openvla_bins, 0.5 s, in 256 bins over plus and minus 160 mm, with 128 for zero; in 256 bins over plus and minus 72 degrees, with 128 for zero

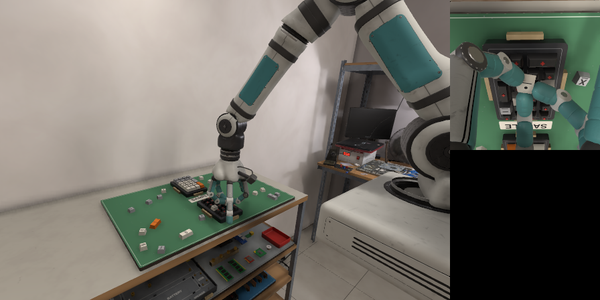R 7 168 732, -5 96 28, -96 -12 24, 15, tips 0 -15 133, 102 -33 138, 9 12 133, -9 12 133, -102 -33 138. Base. Camera 415, 4 -96 -27

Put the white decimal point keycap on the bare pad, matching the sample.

138 130 126 128 115 124 0 128 129 127 128 128 128 128 128 128 128 128 128 128 128 128 128 128 128
